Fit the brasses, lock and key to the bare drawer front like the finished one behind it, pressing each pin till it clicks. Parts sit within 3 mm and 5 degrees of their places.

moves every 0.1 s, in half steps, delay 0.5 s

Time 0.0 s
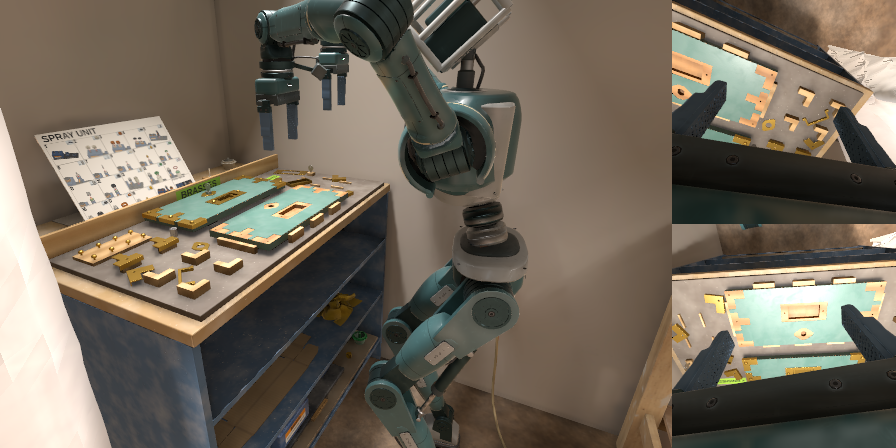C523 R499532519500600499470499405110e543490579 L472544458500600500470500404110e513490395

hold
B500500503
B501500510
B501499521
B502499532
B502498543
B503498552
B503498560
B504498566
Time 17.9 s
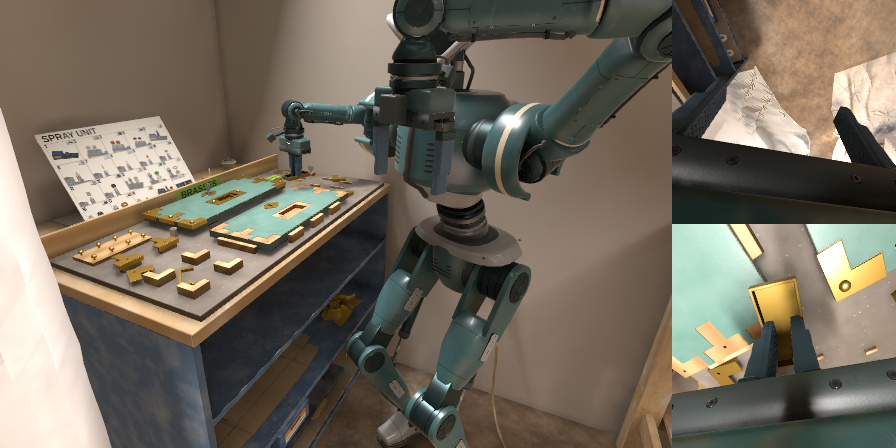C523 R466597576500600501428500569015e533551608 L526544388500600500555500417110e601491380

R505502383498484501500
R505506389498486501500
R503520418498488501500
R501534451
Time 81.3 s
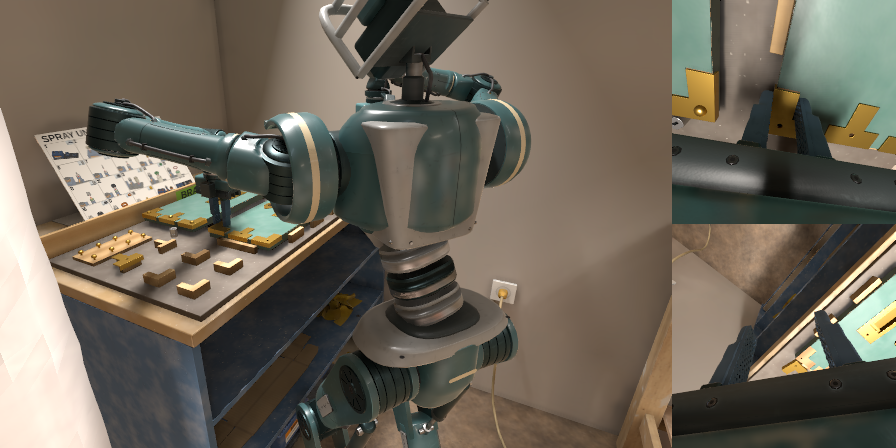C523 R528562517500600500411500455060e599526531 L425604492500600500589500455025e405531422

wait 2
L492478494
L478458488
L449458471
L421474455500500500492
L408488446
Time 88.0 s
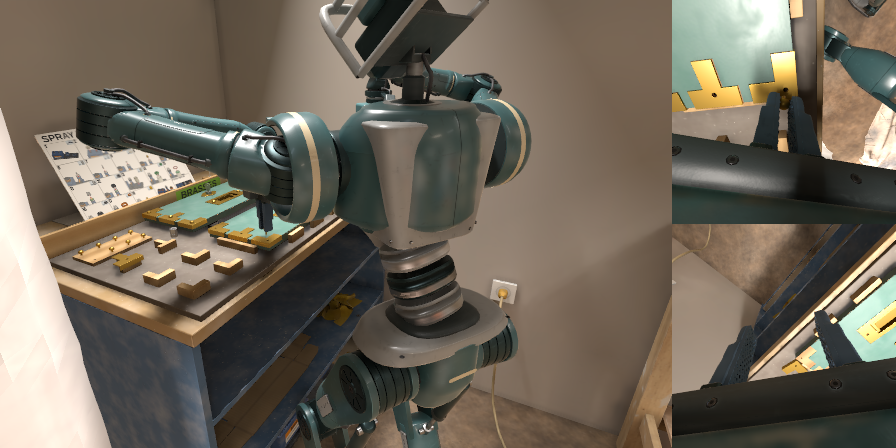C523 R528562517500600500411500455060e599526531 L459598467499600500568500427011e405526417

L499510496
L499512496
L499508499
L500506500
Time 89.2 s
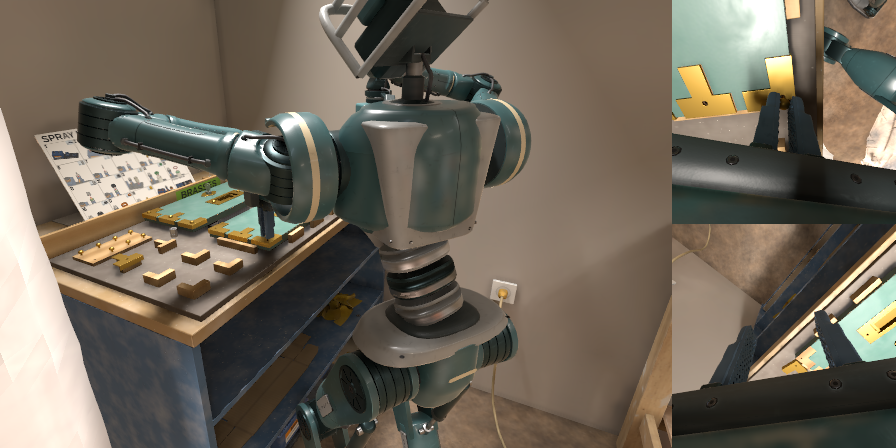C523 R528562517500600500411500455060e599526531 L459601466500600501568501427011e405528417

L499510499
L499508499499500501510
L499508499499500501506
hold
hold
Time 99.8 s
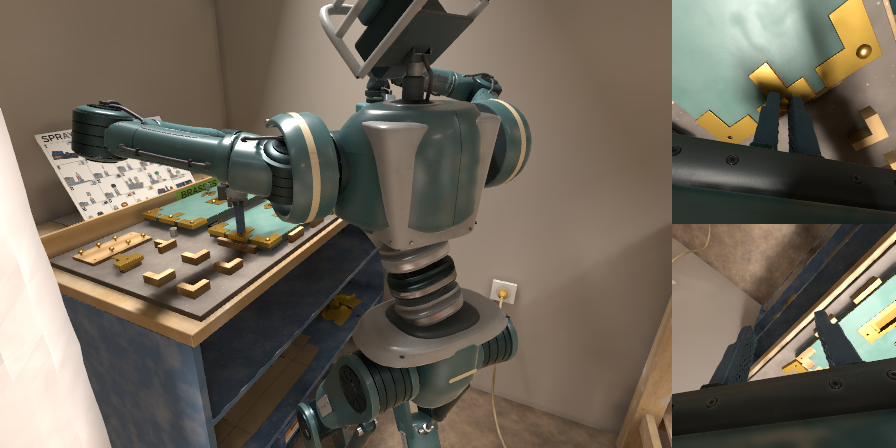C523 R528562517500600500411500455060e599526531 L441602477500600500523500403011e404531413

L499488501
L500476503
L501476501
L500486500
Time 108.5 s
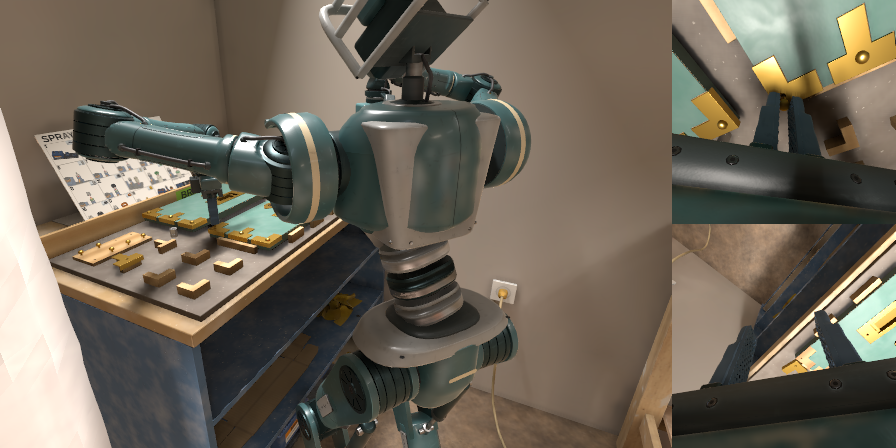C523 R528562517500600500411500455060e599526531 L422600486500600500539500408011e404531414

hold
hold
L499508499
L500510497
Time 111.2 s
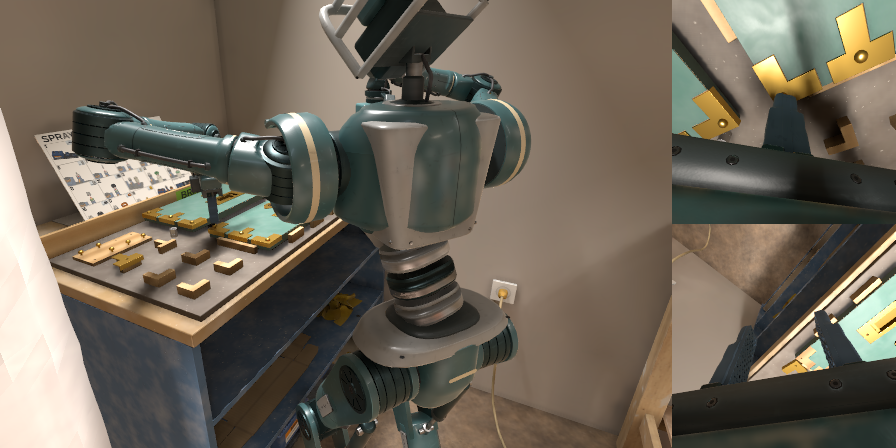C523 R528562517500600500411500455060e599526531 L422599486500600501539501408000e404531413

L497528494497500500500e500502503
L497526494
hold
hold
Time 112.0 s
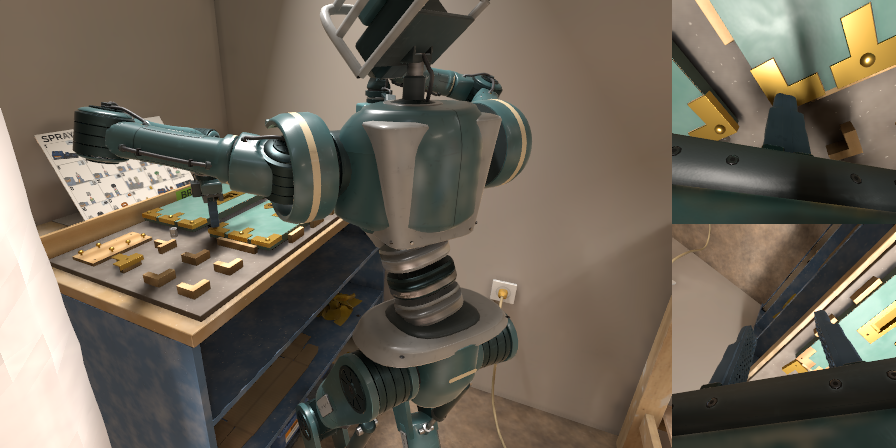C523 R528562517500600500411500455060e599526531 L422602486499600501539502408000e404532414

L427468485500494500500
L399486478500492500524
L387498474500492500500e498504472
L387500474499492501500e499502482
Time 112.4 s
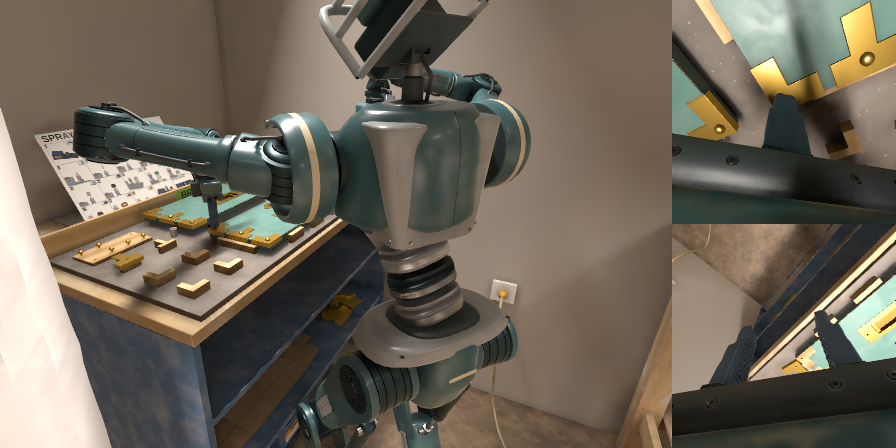C523 R528563517500600500411500455060e599526531 L421602486500600500539500408000e404531414

L388498475499492501500
L387500474499490501500
L387502474499490501500
L385500475500492503500
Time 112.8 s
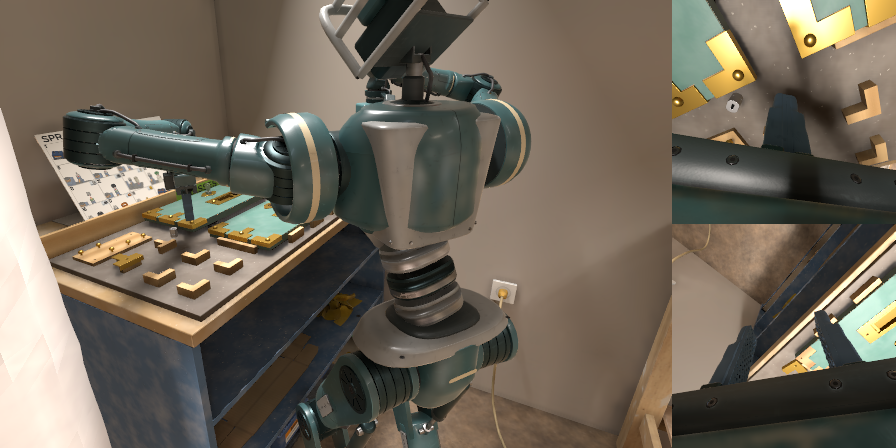C523 R528562517500600500411500455060e599526531 L404596482500600501543500410003e404532408

L386500476501492501500
L392502477501492501500
L423512484
L458518492499498501500
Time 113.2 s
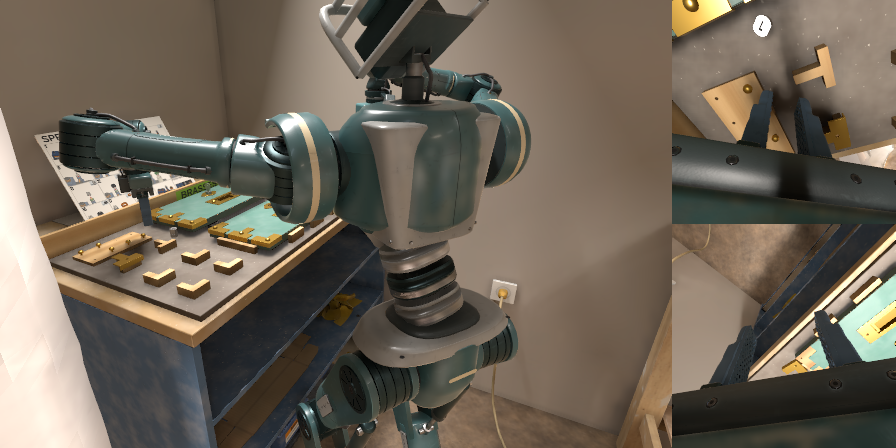C523 R528562517500600500411500455060e599526531 L380596477500600500549500413024e403533405

L482514498
hold
hold
hold
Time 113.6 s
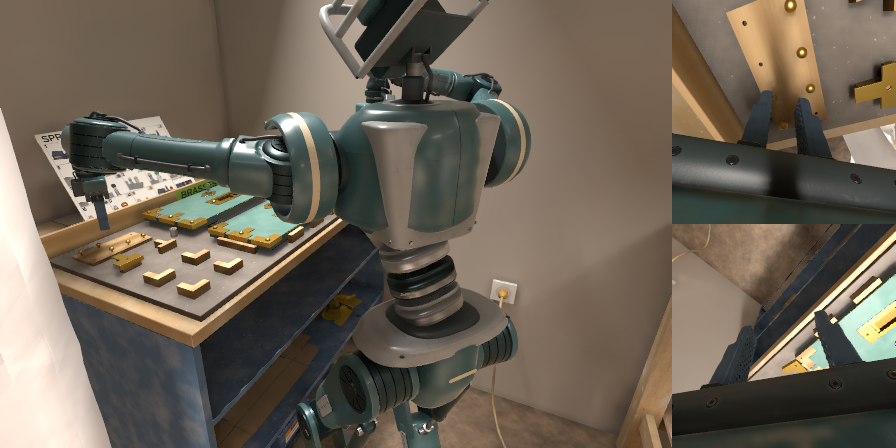C523 R528562517500600500411500455060e599526531 L357597471500600501554500416024e403535411

L499518501
L499536501
L500540500
L500532500
L500522500
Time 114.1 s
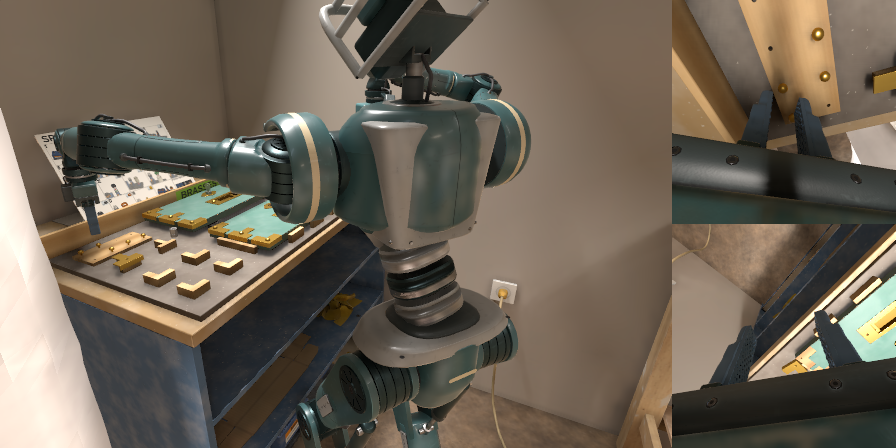C523 R528562517500600500411500455060e599526531 L353599471500600500555500416024e403537415

L500516503
L500510500e501494504
L500504500e501494501
hold
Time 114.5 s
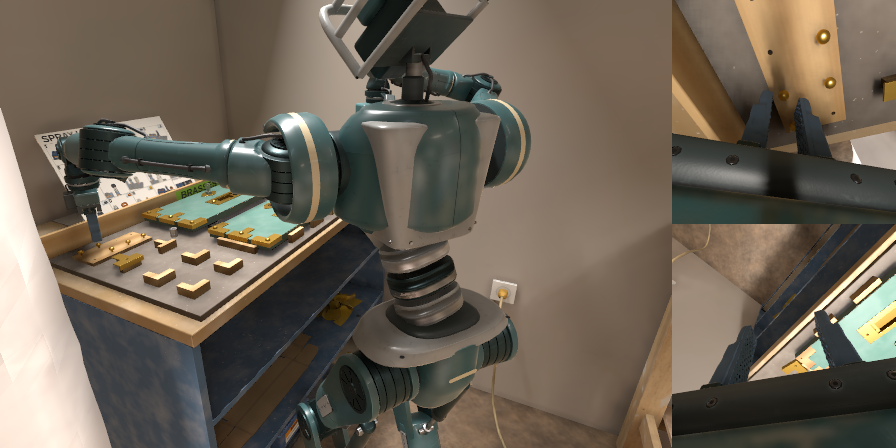C523 R528562517500600500411500455060e599526531 L353605471500600500555500416024e403539416

hold
hold
L500500500500500500476
hold
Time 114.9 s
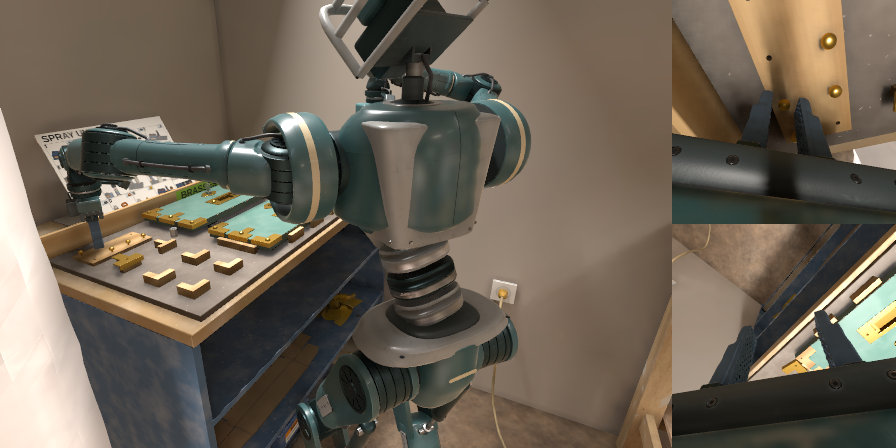C523 R528562517500600500411500455060e599526531 L353609471500600500555500416024e403540417

hold
hold
hold
hold
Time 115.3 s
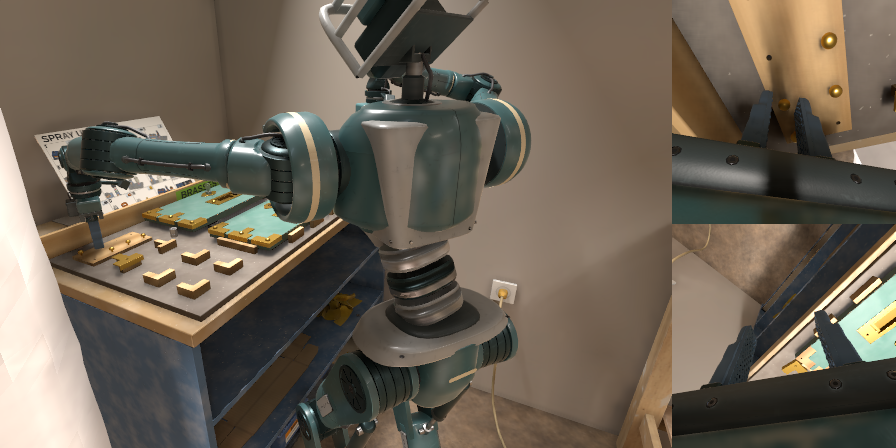C523 R528562517500600500411500455060e599526531 L353609471500600500555500416024e403540417

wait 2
L500482500
L506460500
L531438510500502500500
L560432521500506500500
L586448532500508500500
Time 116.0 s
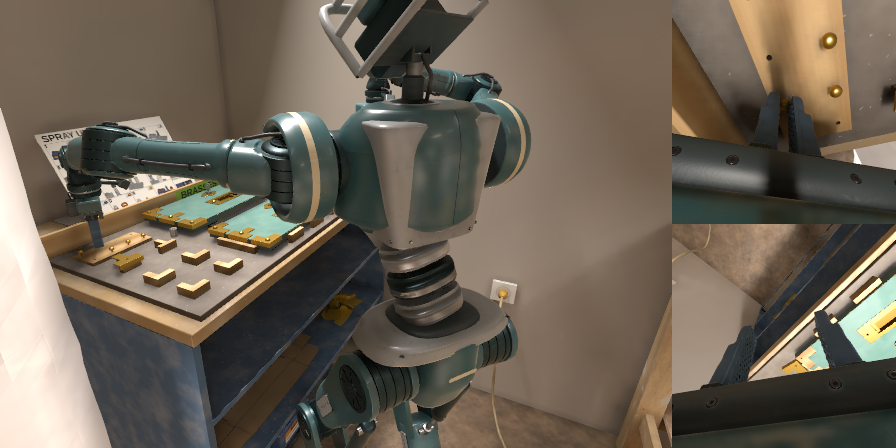C523 R528562517500600500411500455060e599526531 L353609471500600500555500416011e403540417

L604474537500508500500
L611492539500510500500
L614498539500510497500e503486497
L614500539500510497500
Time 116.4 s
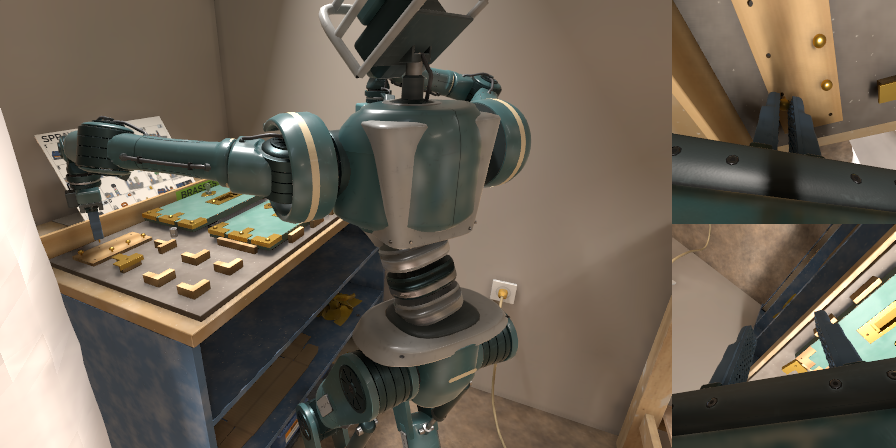C523 R528562517500600500411500455060e599526531 L358599473500600500554500416011e403535412

L614500539500512497500
L616500541501512499500
L616502541501512499500
L614500539499512499500e509480546
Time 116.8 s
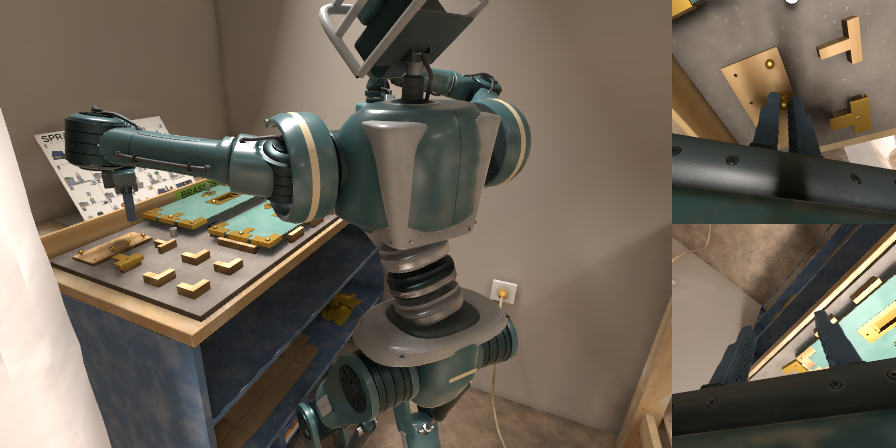C523 R528562517500600500411500455060e599526531 L376594479499600500549501413011e403533409

L614500539499512499500e513478556
L613500541501512499500e517480560
L613500541501510499500
L611498539500510500500
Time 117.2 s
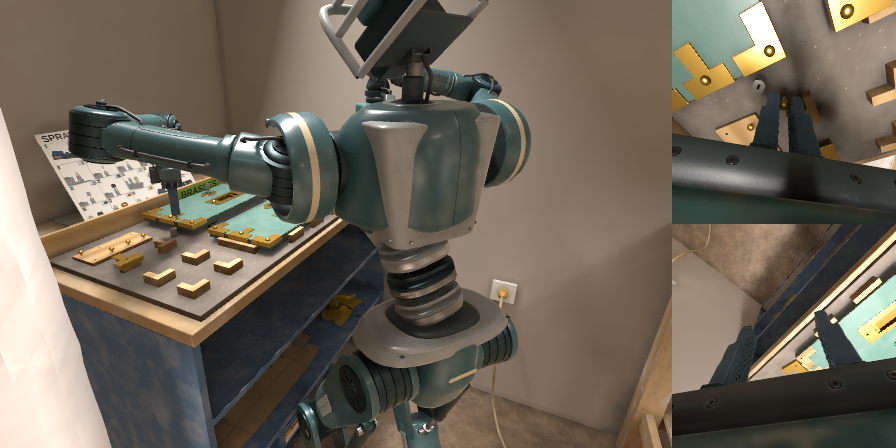C523 R528562517500600500411500455060e599526531 L401594487499600500541501409011e404530412

L614500539500510500500
L614500539501510499500e539484578
L607504538501508499500
L581518529501506499500
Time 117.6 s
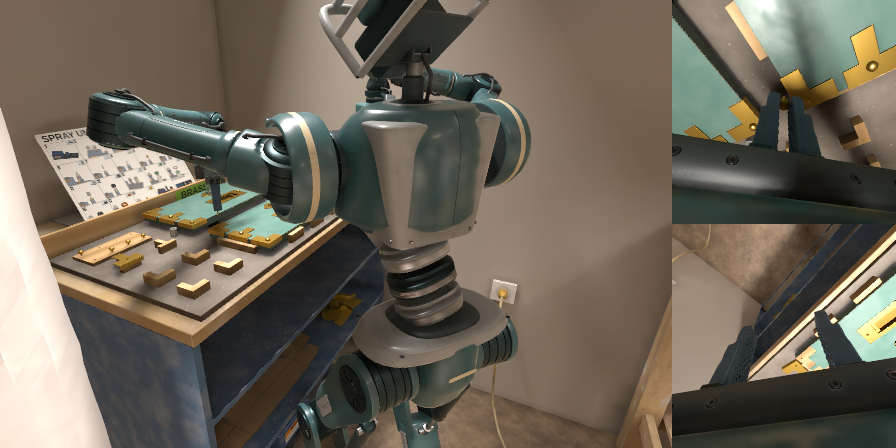C523 R528562517500600500411500455060e599526531 L425594495499600500533500406011e407526424

L552534518
L522526507500502500500
L504510502500502500500
L500500500
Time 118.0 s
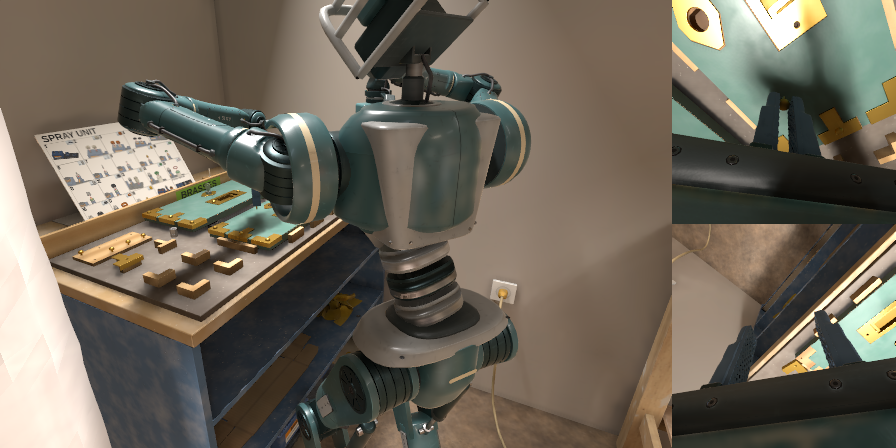C523 R528562517500600500411500455060e599526531 L450594504499600500526500403011e413523440

hold
hold
L501504499
L501510499
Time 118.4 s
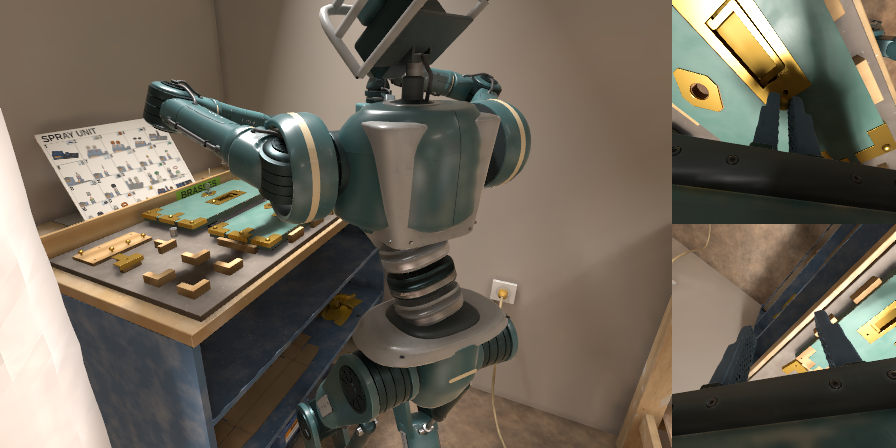C523 R528562517500600500411500455060e599526531 L462598508499600500523500403011e419524450

L501510499
L500508500
L500508500
L500508500
L500508500
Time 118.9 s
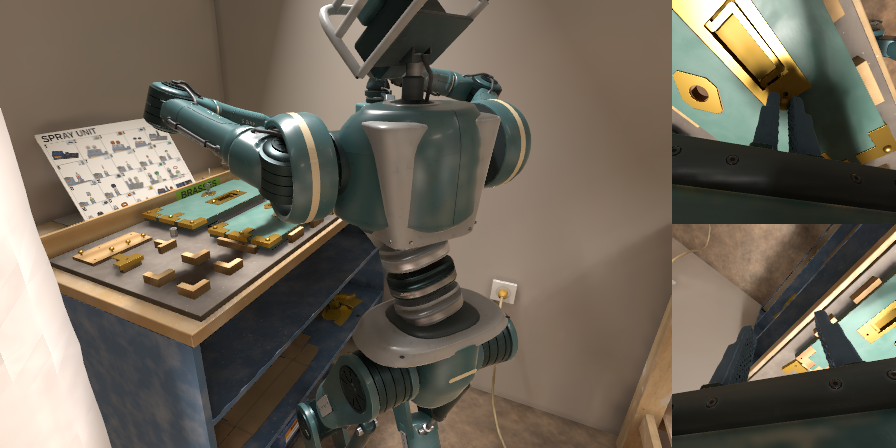C523 R528562517500600500411500455060e599526531 L463599508500600500523500403011e419525450

L500508500
L500508500
hold
hold
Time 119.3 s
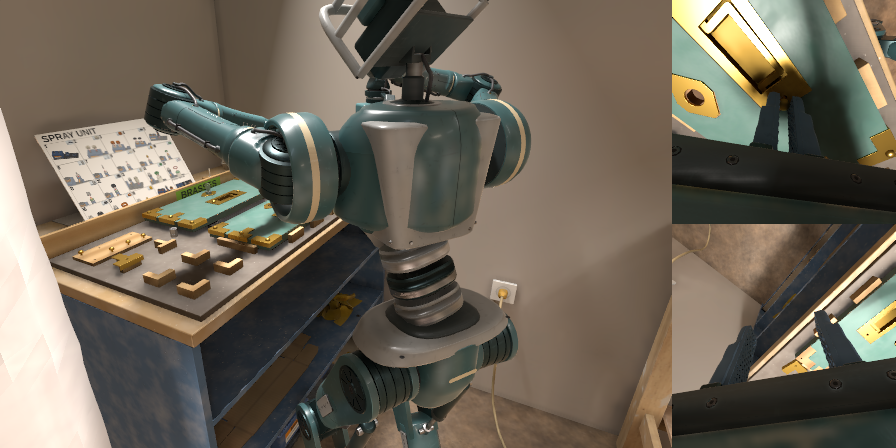C523 R528562517500600500411500455060e599526531 L463601508500600500523500403011e419526450

L500510500
L499512499
L499514499
L499512499500500500510
L499510499500500500506
hold
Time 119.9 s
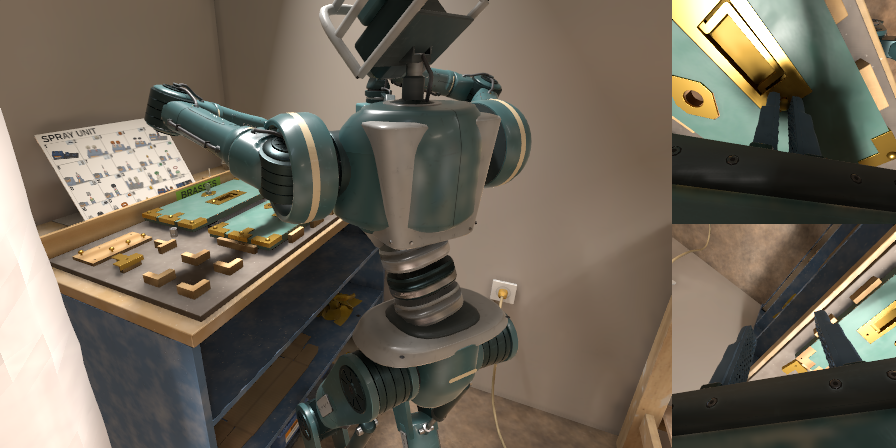C523 R528562517500600500411500455060e599526531 L463602508499600500523500403011e419526450

hold
hold
L500488500
L501476501
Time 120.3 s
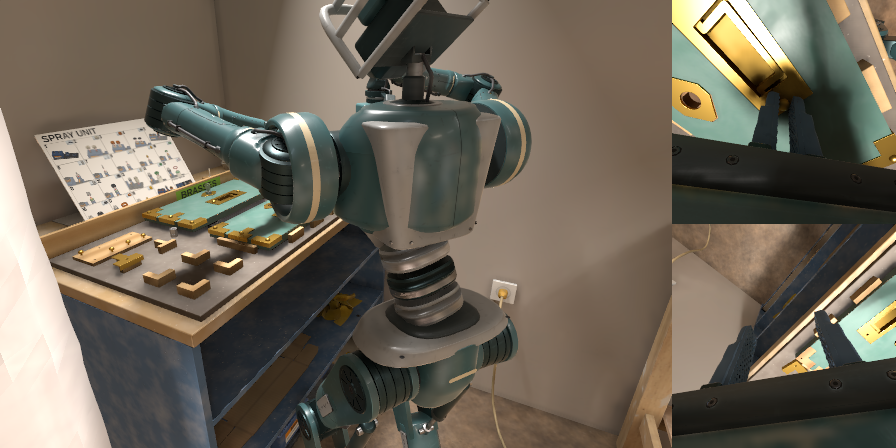C523 R528562517500600500411500455060e599526531 L462603508499600500523500403017e419527450

L501476501
L501486501
L500494500
hold
hold
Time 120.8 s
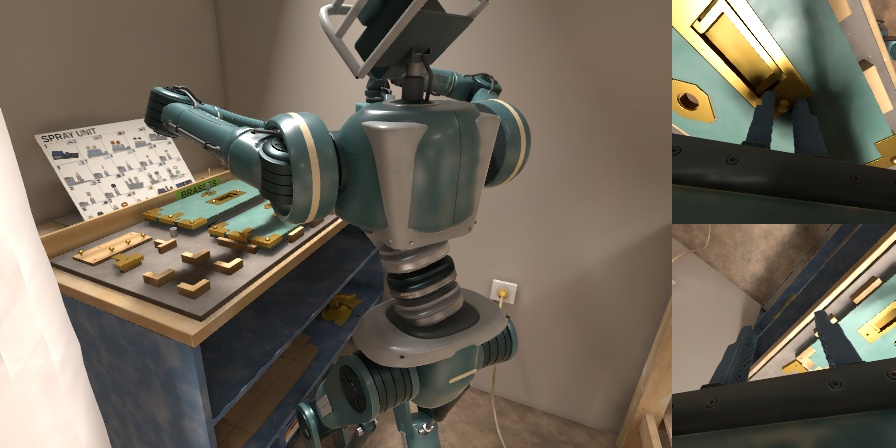C523 R528562517500600500411500455060e599526531 L462603508500600500523500403017e419527450

L500500500500500500483
hold
hold
hold
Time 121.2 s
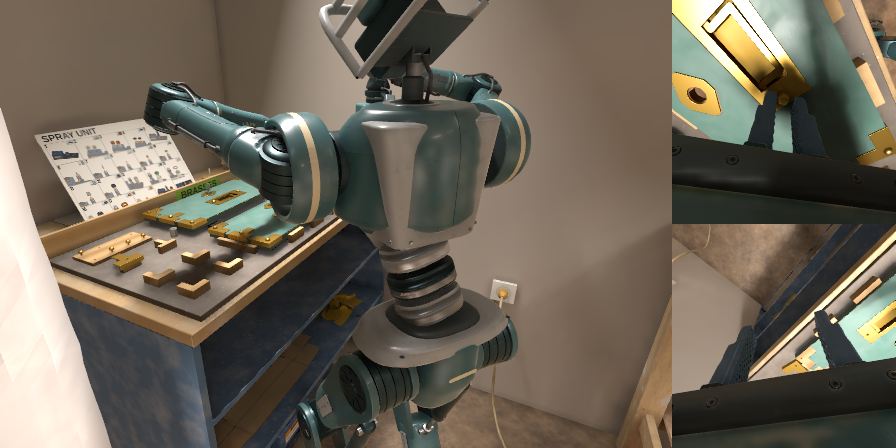C523 R528562517500600500411500455060e599526531 L463600508500600500523501403017e419525450

L500502500
L500508500
L500514500
L499518499
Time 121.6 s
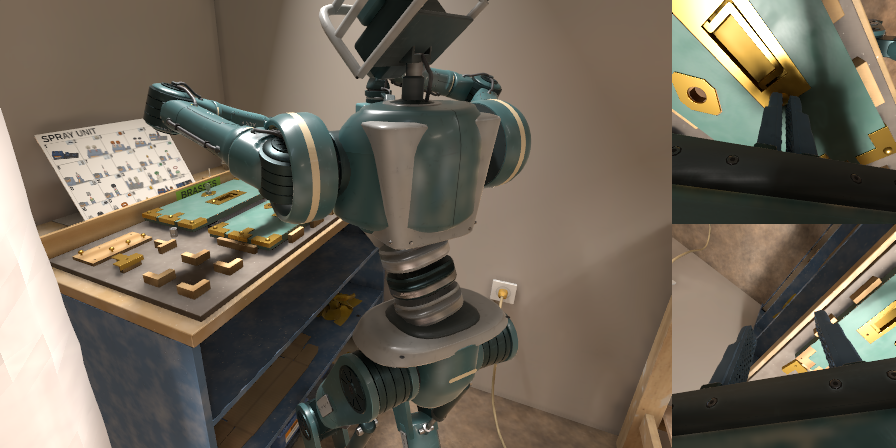C523 R528562517500600500411500455060e599526531 L463599508500600500523501403000e419525450

L499518499
L496526496
L496530496
L497524497
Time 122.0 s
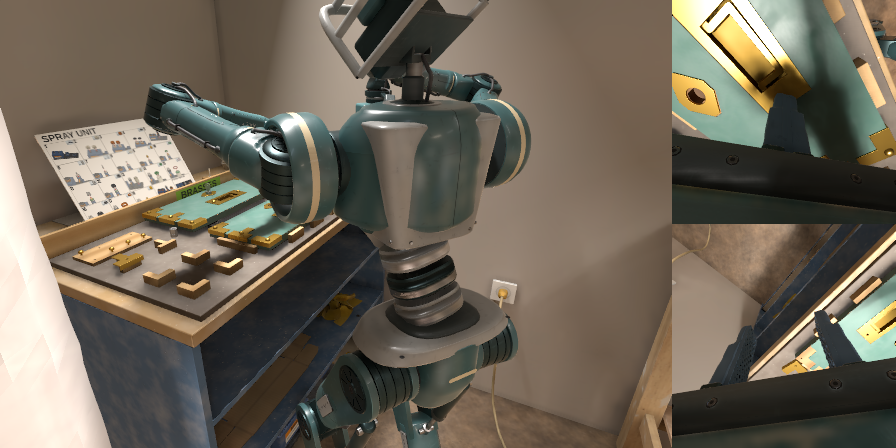C523 R528562517500600500411500455060e599526531 L463600508500600500523500403000e419526450

Le503504506
hold
hold
L499510499
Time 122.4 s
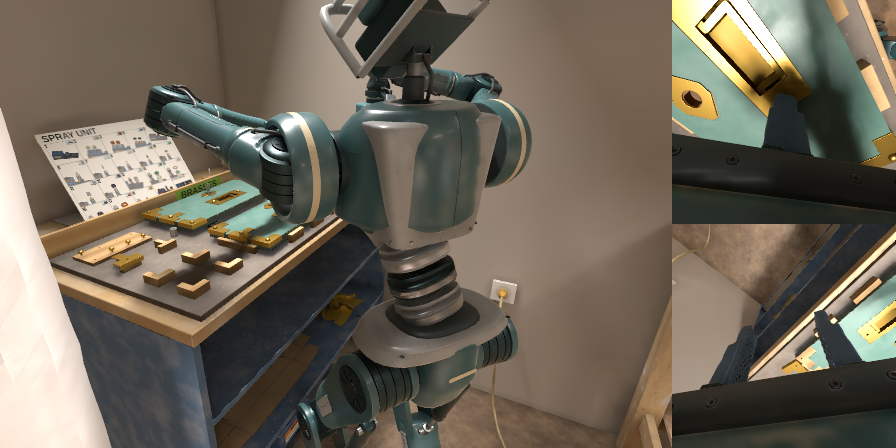C523 R528562517500600500411500455060e599526531 L463602508500600501523501403000e418527450

L496498498
L482478492497498500500
L461462484500496500500
L431468471500494500500
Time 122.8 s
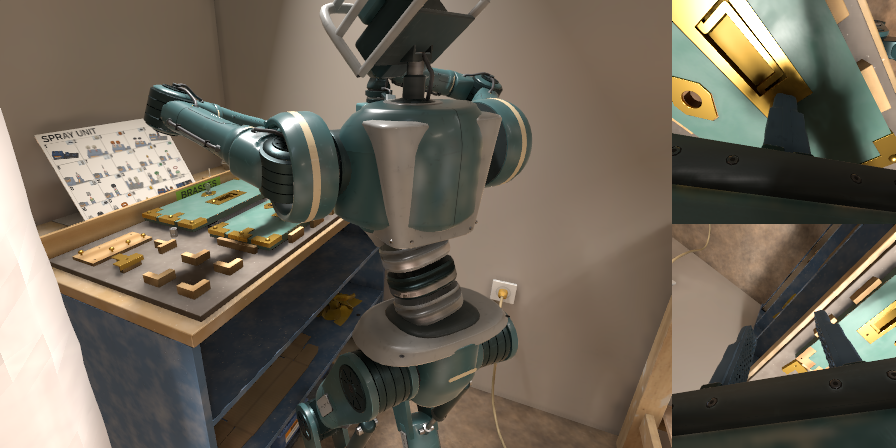C523 R528562517500600500411500455060e599526531 L463602508500600501523502403000e419526450

L403486459500492500524
L389496455500492500500e460506415
L389498455500492500500e467508416
L390500454500490500500e473514419
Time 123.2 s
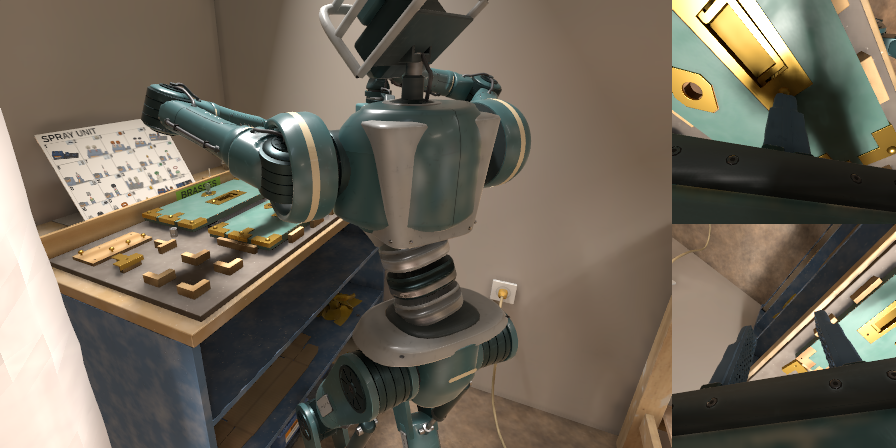C523 R528562517500600500411500455060e599526531 L460599507500600500524500403000e418526449

L389502452499490501500e478516425
L389500452499490501500
L390500454500488500500
L390502454500488500500
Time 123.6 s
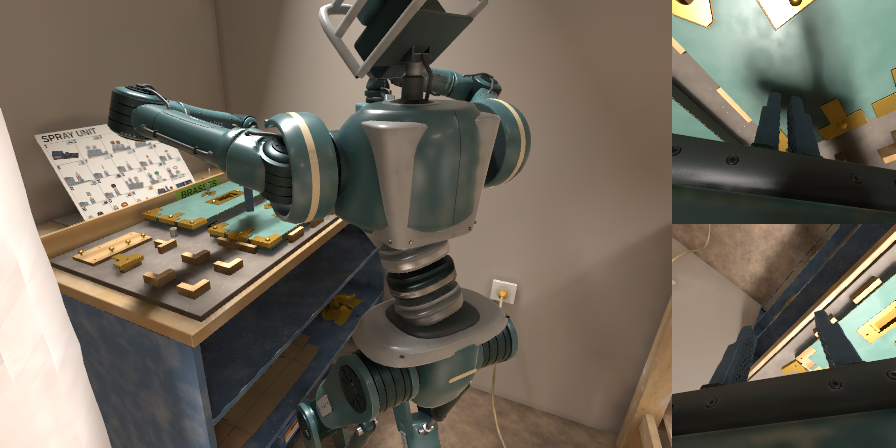C523 R528562517500600500411500455060e599526531 L439596498500600501529501404014e410525433

L389502455499488501500
L389500455499490501500
L390500454499490501500e498508472
L390500454499490501500e500506479
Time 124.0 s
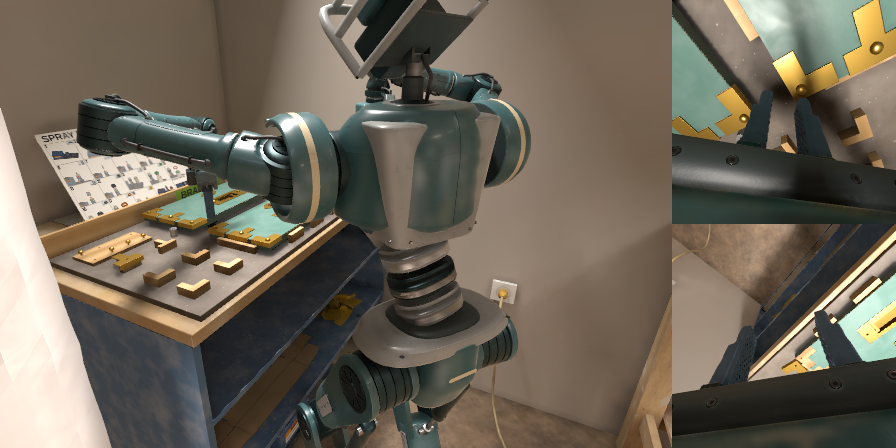C523 R528562517500600500411500455060e599526531 L416596489500600501536501407024e405529417

L389500455499490501500e501504489
L389500452500490500500e499504499
L390498454500490500500
L390500454500490503500
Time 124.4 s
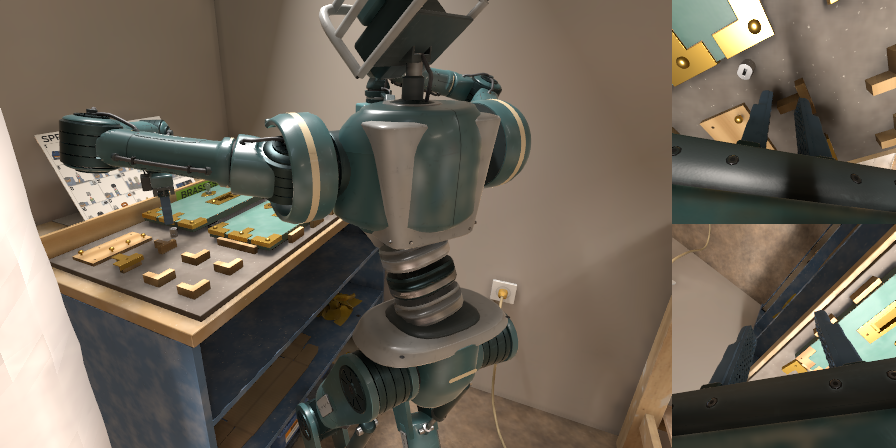C523 R528562517500600500411500455060e599526531 L392596479500600500544500410024e403533406

L394502458500492503500
L424510470
L458520484499498501500
L482516495
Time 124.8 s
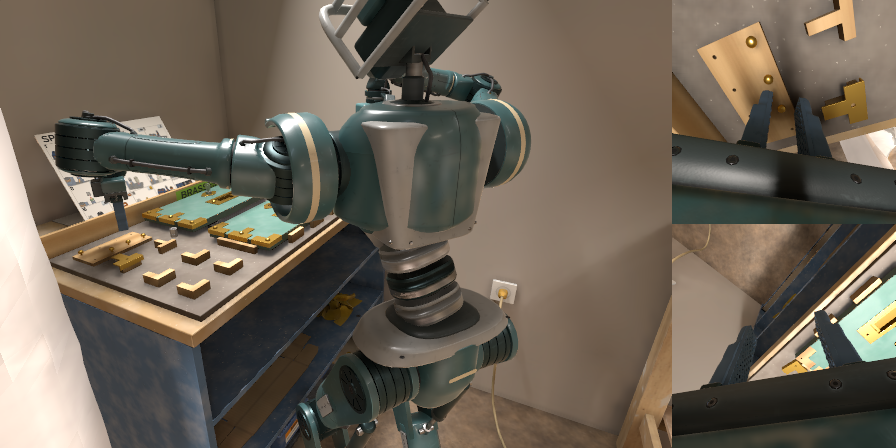C523 R528562517500600500411500455060e599526531 L365596468501600500551500414024e403534403

hold
hold
hold
L501516501
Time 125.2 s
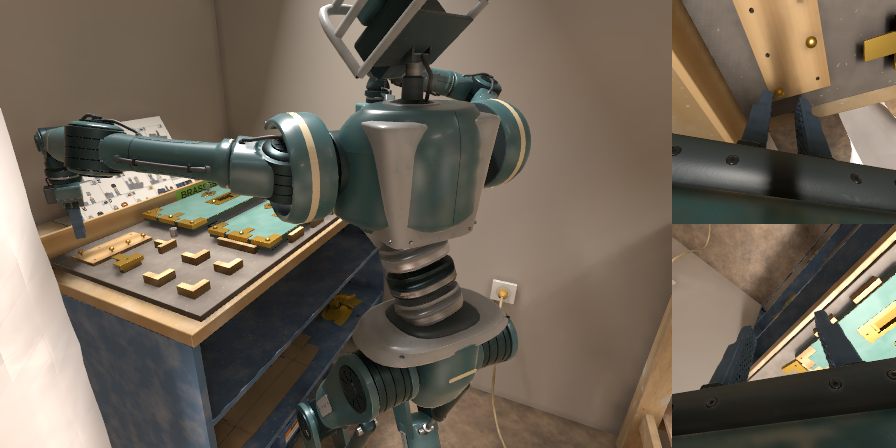C523 R528562517500600500411500455060e599526531 L350598461500600500554500416024e403536408

L501534501
L500538500
L499532501
L500524500
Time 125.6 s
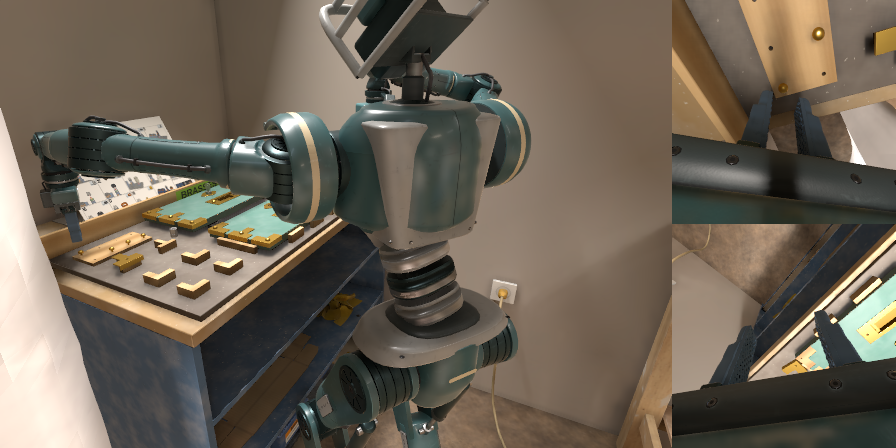C523 R528562517500600500411500455060e599526531 L348599461500600500555500416024e403537410

L500516500
L500510500
hold
hold
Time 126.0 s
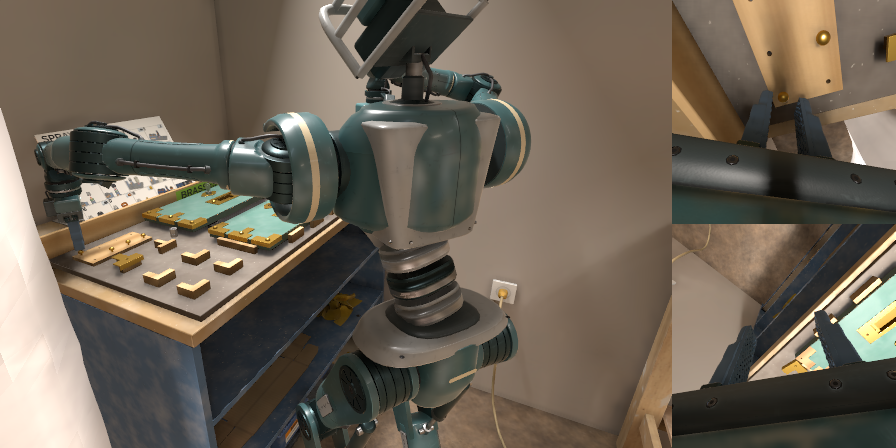C523 R528562517500600500411500455060e599526531 L348605461500600500555500416024e403539410

L500500500500500500476
hold
hold
hold
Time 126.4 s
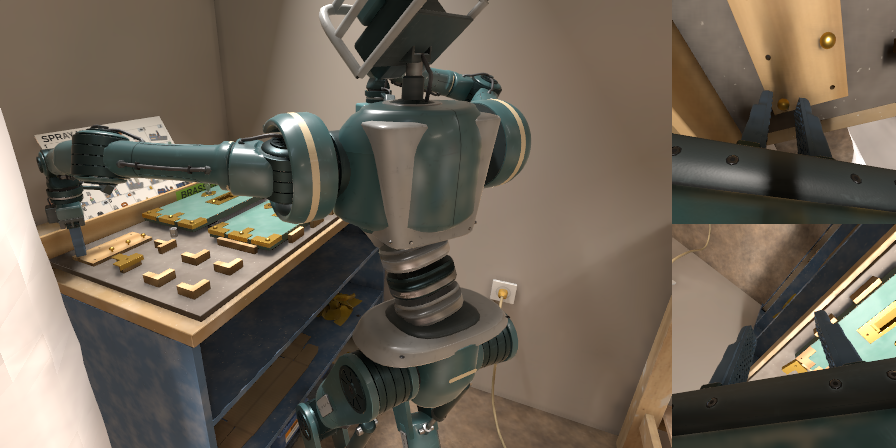C523 R528562517500600500411500455060e599526531 L348609461500600500555500416024e403540411

hold
hold
L500482500
L504460502
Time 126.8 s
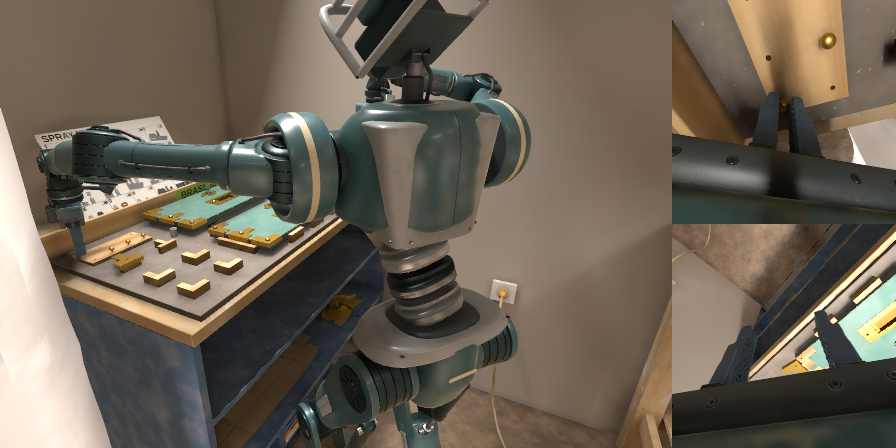C523 R528562517500600500411500455060e599526531 L348609461500600500555500416011e403540411

L525440515500502500500
L550434528500504500500
L574450543500506500500e502474479
L591474552501506499500e502478487
L598490557500506497500
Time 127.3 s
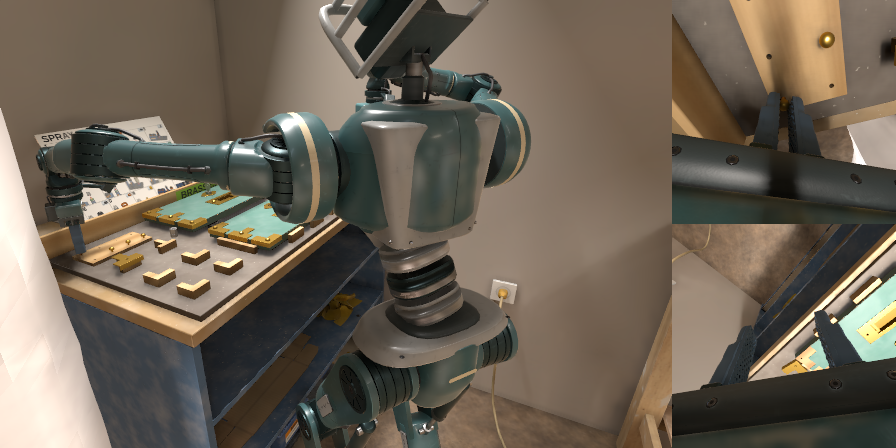C523 R528562517500600500411500455060e599526531 L348606461500600500555500416011e403540411

L601498557500506497500
L602500559500508500500
L602500559500508500500
L599500558501508499500e504484534
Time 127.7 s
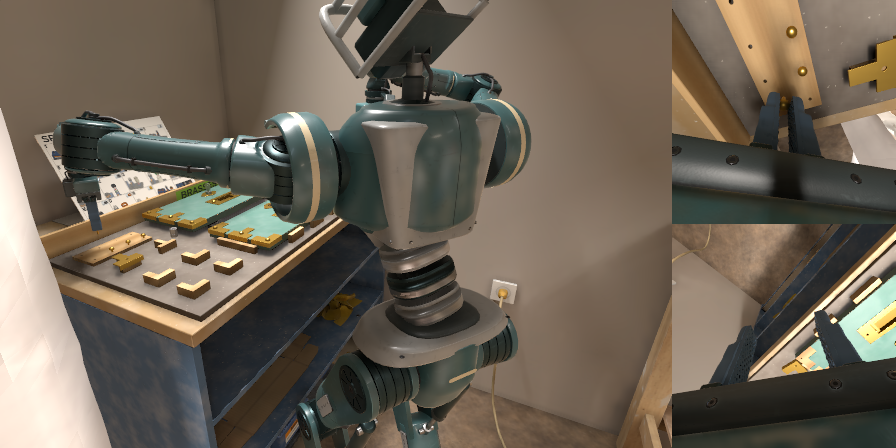C523 R528562517500600500411500455060e599526531 L360595468499600500552500414011e403535407

L598502557501508499500
L599500558501510499500
L601500557500510500500
L601500557500508500500
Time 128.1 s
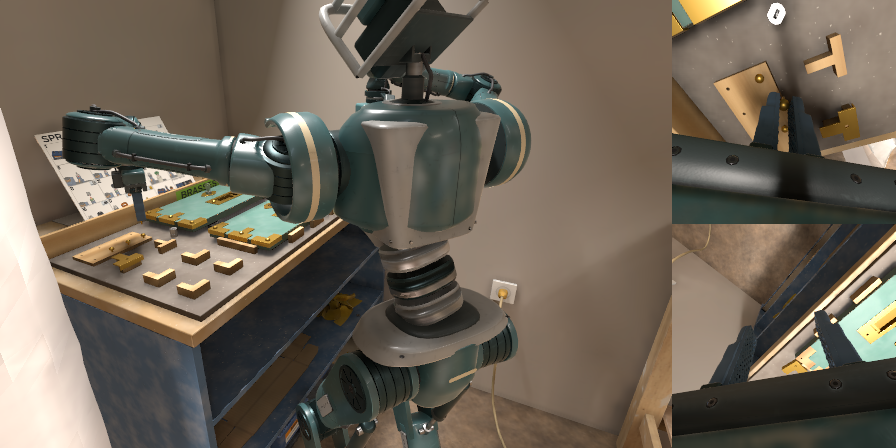C523 R528562517500600500411500455060e599526531 L382594480499600500547500412011e404532408

L598500557500508500500e520482566
L598500557501508499500e524482568
L599500558501510499500e528486572
L601500557500510500500e533490575
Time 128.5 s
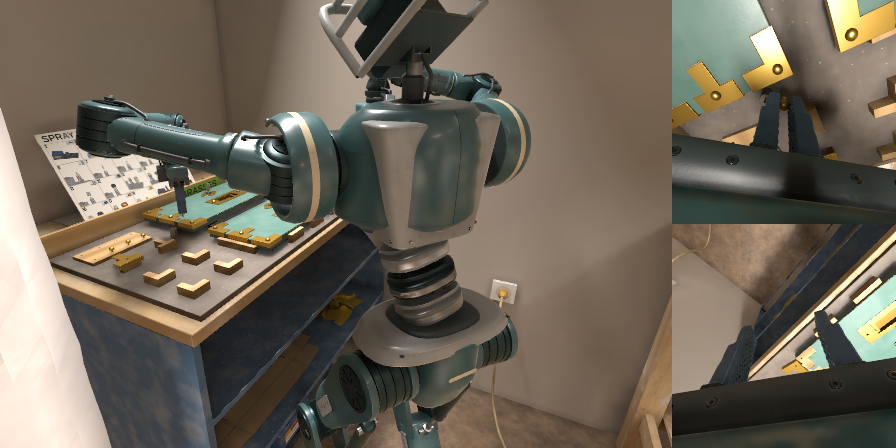C523 R528562517500600500411500455060e599526531 L403594492499600500541500409011e405529416

L599500558500508500500e539492575
L599500558501508499500e545494576
L599498558501508499500
L599500556500508500500
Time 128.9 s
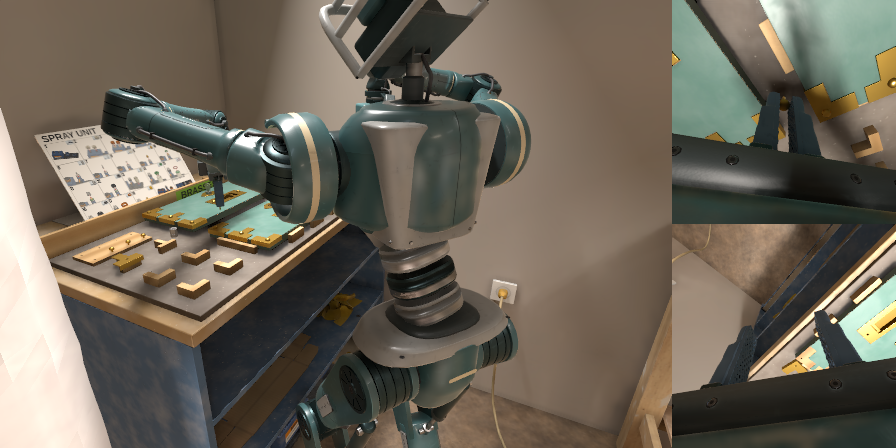C523 R528562517500600500411500455060e599526531 L424594504499600500536500407011e409526430

L599500558500508500500
L599502558500506500500
L595504554501506499500
L572518540
